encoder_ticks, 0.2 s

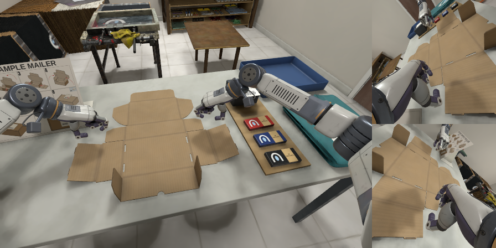R joints 62 47 -62 81 102 -64 -50, 601 -207 60, 2 8 -100, 30 95 9, 25, tips 17 19 106, 16 75 107, 6 44 74, -10 40 66, -21 39 60. L joints 65 45 -65 75 106 -66 -57, 614 213 60, 2 -9 -100, -24 97 -9, 25, tips 16 -19 106, 17 -75 107, 6 -44 74, -10 -40 66, -21 -39 60. Torso joints 640. Base. Head -12 46. Camera 130 -17 552, 68 -14 -72, -21 -98 0
2752,2587,1342,2971,3206,1319,1479,25,17,19,106,16,75,107,6,44,74,-10,40,66,-21,39,60,2789,2564,1307,2899,3257,1294,1396,25,16,-19,106,17,-75,107,6,-44,74,-10,-40,66,-21,-39,60,640,0,0,2048,1912,2572

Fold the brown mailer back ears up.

2749,2529,1332,2890,3179,1352,1472,25,17,20,106,16,75,107,6,44,74,-10,40,66,-21,39,60,2785,2499,1302,2808,3233,1321,1383,26,16,-19,106,17,-75,107,6,-44,74,-10,-40,67,-21,-39,60,640,0,0,2048,1912,2572
